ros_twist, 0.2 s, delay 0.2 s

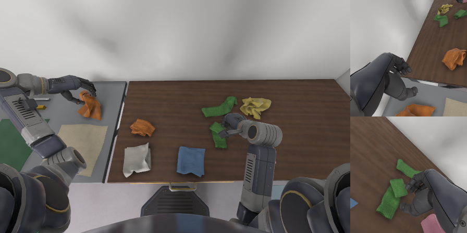R 398 -230 891, 3 0 -100, 100 8 3, 34, tips 15 22 125, 21 71 125, 4 72 125, -13 72 122, -27 74 110. L 495 372 1002, 15 -19 -97, -61 75 -25, 40, tips 15 -19 125, 21 -74 126, 4 -75 125, -12 -75 122, -28 -77 109. Base. Head 0 57. Camera 102 1 1471, 54 0 -84, 0 -100 0

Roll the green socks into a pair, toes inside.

right_twist: {linear: {x: -0.043, y: 0.030, z: -0.029}, angular: {x: 0.00, y: 0.01, z: -0.09}}
right_gripper: {position: 0.034}
right_thumb: {thumb_x: 0.000, thumb_y: 0.000, thumb_z: 0.000}
right_index: {index_x: 0.000, index_y: 0.000, index_z: 0.000}
right_middle: {middle_x: 0.000, middle_y: 0.000, middle_z: 0.000}
right_ring: {ring_x: 0.000, ring_y: 0.000, ring_z: 0.000}
right_little: {little_x: 0.000, little_y: 0.000, little_z: 0.000}
left_twist: {linear: {x: 0.000, y: 0.000, z: 0.000}, angular: {x: 0.00, y: 0.00, z: 0.00}}
left_gripper: {position: 0.039}
left_thumb: {thumb_x: 0.000, thumb_y: 0.000, thumb_z: 0.000}
left_index: {index_x: 0.000, index_y: 0.000, index_z: 0.000}
left_middle: {middle_x: 0.000, middle_y: 0.000, middle_z: 0.000}
left_ring: {ring_x: 0.000, ring_y: 0.000, ring_z: 0.000}
left_little: {little_x: 0.000, little_y: 0.000, little_z: 0.000}
cmd_vel: {linear: {x: 0.000, y: 0.000}, angular: {z: 0.00}}
head: {pan: 0.00, tilt: 0.00}
